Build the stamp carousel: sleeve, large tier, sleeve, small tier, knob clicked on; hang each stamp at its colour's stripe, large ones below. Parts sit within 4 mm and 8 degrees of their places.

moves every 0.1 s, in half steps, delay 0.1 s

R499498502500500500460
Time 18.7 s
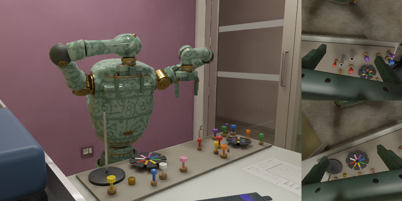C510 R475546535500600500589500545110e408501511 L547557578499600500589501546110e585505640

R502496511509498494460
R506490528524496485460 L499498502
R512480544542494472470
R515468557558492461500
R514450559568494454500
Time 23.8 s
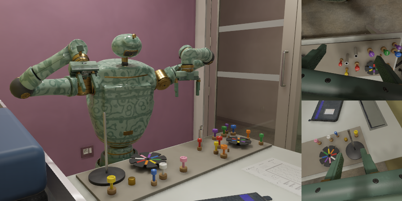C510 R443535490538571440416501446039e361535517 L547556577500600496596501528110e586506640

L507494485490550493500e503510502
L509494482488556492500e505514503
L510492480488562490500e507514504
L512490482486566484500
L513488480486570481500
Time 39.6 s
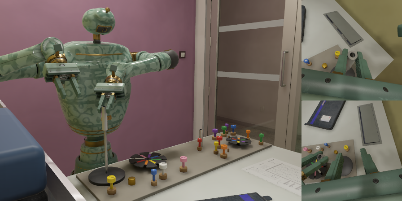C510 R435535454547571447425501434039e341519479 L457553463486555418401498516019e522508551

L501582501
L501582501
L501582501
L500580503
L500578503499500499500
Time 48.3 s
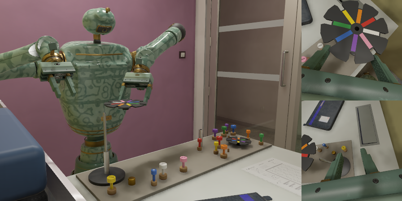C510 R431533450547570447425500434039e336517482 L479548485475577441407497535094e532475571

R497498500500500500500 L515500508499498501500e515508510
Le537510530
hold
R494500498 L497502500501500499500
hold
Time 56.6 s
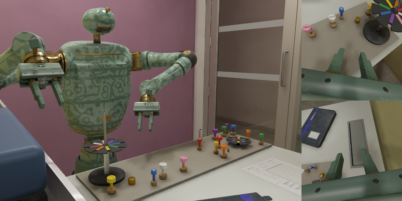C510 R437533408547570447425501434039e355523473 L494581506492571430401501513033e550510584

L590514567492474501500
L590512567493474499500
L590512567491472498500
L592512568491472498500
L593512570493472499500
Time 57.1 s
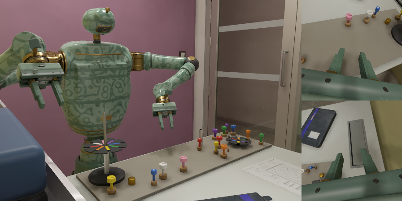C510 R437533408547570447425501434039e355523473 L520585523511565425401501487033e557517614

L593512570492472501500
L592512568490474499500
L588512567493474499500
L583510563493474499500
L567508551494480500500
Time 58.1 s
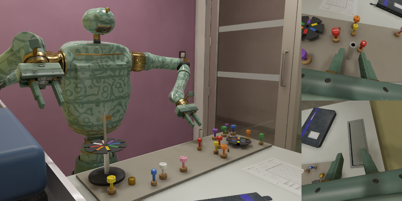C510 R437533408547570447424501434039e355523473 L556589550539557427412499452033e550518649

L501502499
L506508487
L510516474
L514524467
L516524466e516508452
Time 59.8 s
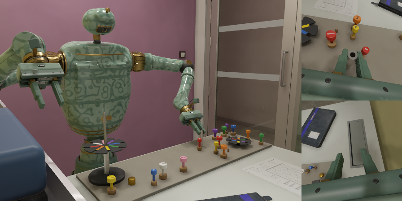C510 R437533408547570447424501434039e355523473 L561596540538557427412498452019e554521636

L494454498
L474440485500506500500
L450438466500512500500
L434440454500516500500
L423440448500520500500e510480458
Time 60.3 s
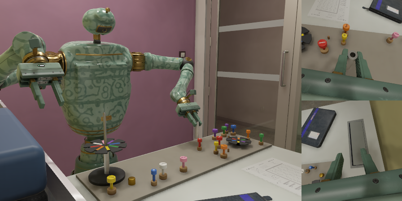C510 R437533408547570447424501434039e355523473 L553583536534557425410498457019e554518638

L420440448500520500500e513476455
L422440449500520500500e510476447
L422442449500520500500e509472444
L419440450499520501500e505468435
L419442450499520501500
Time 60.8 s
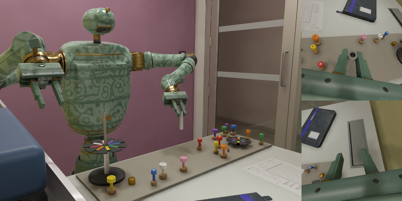C510 R437533408547570447424501434039e355523473 L531567522519557420403498475019e557511625

L421442451500520500500
L422440449499520499500
L422440449499520499500
L421440451499520501500
L421440451499520501500
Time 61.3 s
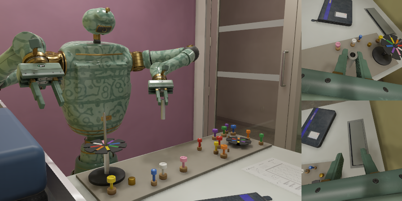C510 R437533408547570447424501434039e355523473 L510552508504557418400498494019e556501605

L421440451500520500500
Re500500500 L421440451500520500500e465440437
L419442450500520500500
L420446448499520501500
L420454442499522501500
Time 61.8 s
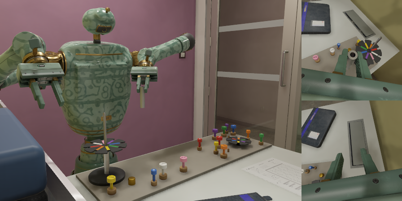C510 R437533408547570447424501434039e355523473 L488536494488557419401498512019e547486587

L421464435499522499500
L424478429499520499500
L426490424499520501500
L432500423499520501500
L436504427499518501500
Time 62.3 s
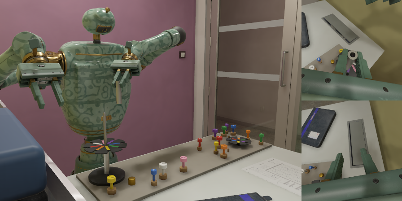C510 R437533408547570447424501434039e355523473 L466530475472557422405497532019e533479569

L450506442499514499500
L466504459499510499500
L486502480499506501500
hold
hold
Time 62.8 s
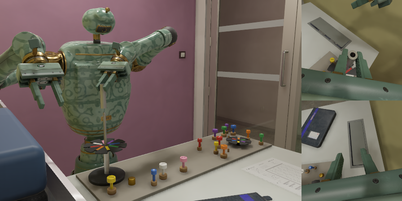C510 R437533408547570447424501434039e355523473 L456531463464556425409497541019e521481558

hold
hold
hold
L499508501
L499518501
L499520501
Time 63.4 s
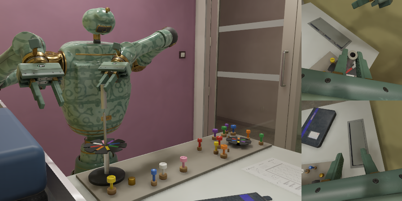C510 R437533408547570447424501434039e355523473 L456532463464556425409497541019e522482558

L500518503
L500516503
L500516503
hold
L500502500
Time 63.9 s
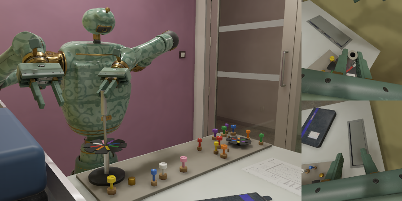C510 R437533408547570447424501434039e355523473 L456537464464556425409497541019e523486557

hold
hold
L500520500
L501546501
L501564501
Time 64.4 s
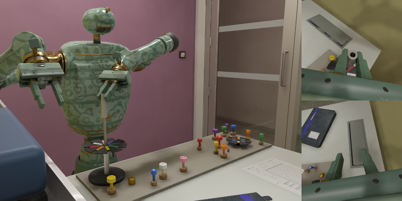C510 R437533408547570447424501434039e355523473 L456541463464556425409497541019e523488556

L499574501
L499578501
L500574503
L500558503
L501540501
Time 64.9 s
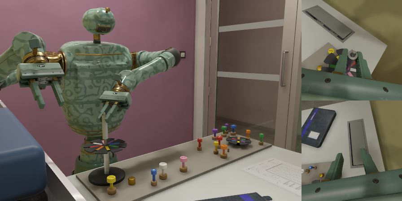C510 R437533408547570447424501434039e355523473 L456560464464556425409497541019e525505553

L500522500
L500510500500500497500
hold
L500500503500500500514
hold
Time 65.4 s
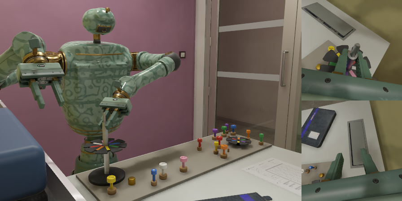C510 R437533408547570447424501434039e355523473 L456565463465556425409498541020e525510553

hold
L500498500
hold
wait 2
L508484521
L521474540500498500540
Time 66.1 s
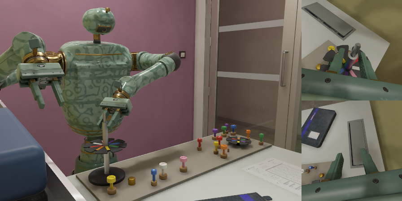C510 R437533408547570447425501434039e355523473 L456565464465556425409498541033e525510553

L547480555503492500540
L572496564507486501540
L589510566511482502526
L596520561511480502500
L597526559513478501500
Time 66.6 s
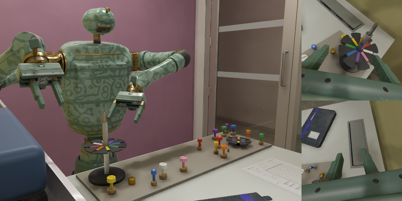C510 R437533408547570447425501434039e355523473 L474563479473560425405495530100e538507565

L596528561513478501500e545504567
L596526561513478501500e543504573
L596528561513478501500
L597526559511478502500
L596526561511478502500
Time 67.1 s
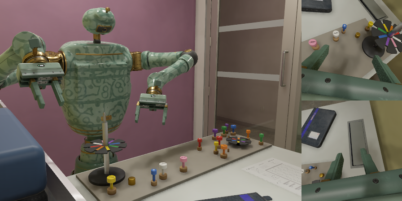C510 R437533408547570447425501434039e355523473 L500570495487568428401492510100e551507585

L596526561513478501500
L596526561513478501500
L596526561513478501500
L596526561513478501500
L596524561511478502500
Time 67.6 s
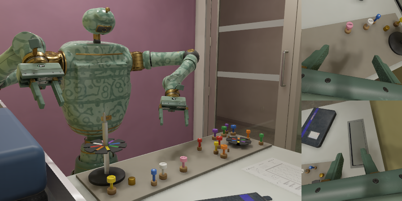C510 R437533408547570447425501434039e355523473 L526577511500575434401490488100e557507605

L594524562511478502500
L594524562513478501500e501508557
L594524562513478501500e499514558
L593526561513478501500e498518554
L593526561513478501500e496516544
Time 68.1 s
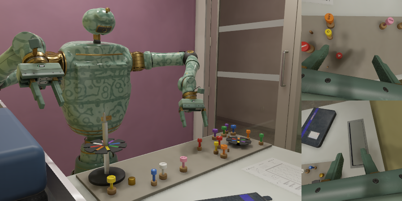C510 R437533408547570447425501434039e355523473 L553584528511582444406491467100e557508622

L594524562513478501500
L594524562511478502500
L593524561511478502500
L593522561513478501500
L592522563513478501500
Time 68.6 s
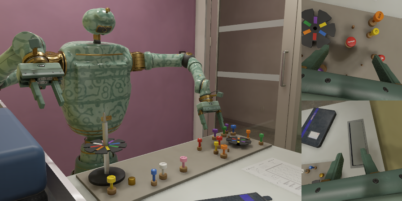C510 R437533408547570447425501434039e355523473 L579591544520588457415494448100e556511632

L584522559511480499500
L568518547508484499500
L549510533506488500500
L525504517
hold
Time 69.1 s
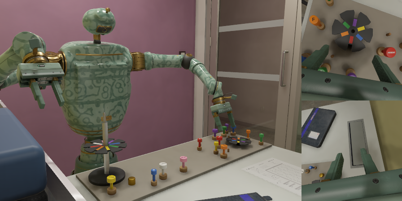C510 R437533408547570447425501434039e355523473 L597596557525591467424498436100e556512633

hold
hold
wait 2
L499500499
hold
hold
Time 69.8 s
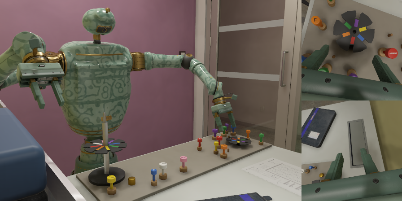C510 R437533408547570447424501434039e355523473 L598596557526591468424498436100e556513633

L500498500
hold
L500502500
L505518494
L511536488
L513546485
L513548485
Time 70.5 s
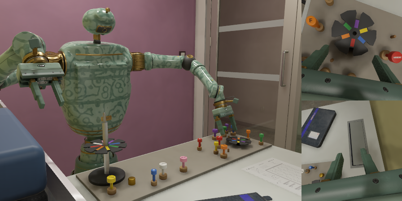C510 R437533408547570447424501434039e355523473 L599602555525591468424498436100e557514629

L512540487
L508528491500500500500
L504514496
L501502499
hold
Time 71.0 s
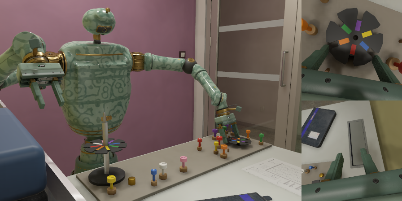C510 R437533408547570447424501434039e355523473 L601610552525591468424498436100e557519622

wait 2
L500498500500500500460
L500498500500500500460
L499498501500500500460
L499500501500500500490
L500500500500500500490
L500500500500500500490
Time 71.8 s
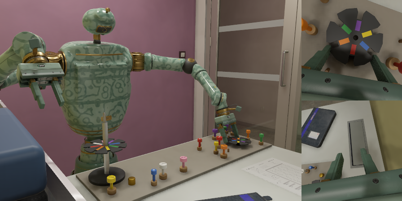C510 R437533408547570447424501434039e355523473 L601610552525591468424498436091e557519622

hold
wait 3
L494476498500502500500
L486452495500506500500
L470430489500512500500
L452418484500518500500
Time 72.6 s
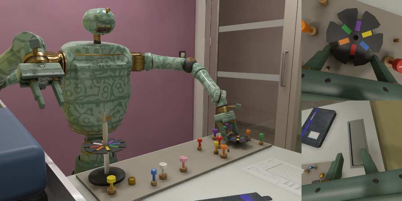C510 R437533408547570447425501434039e355523473 L600605551525591467422498437091e557517624

L444410479500522500500
L442410478500522500500
L444410479501522501500e496468520
L444410479500522503500
L444410479500522503500
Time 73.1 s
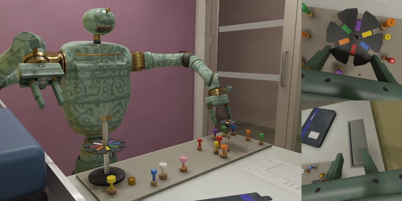C510 R437533408547570447425501434039e355523473 L586582546519591464412499453091e556509633

L442412481500522500500
L442412481500522500500
L441412477499522501500
Re500498500 L433418470499524501500e499466483
L426428463501526501500
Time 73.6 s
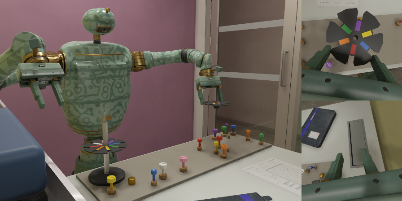C510 R437533408547570447424501434039e355523473 L571558541511591460404499472091e555503635

L419446455501526501500
L415464448500524500500
L412478443500524500500
L407490442500524500500e499474432
L409498440499522501500e494472428
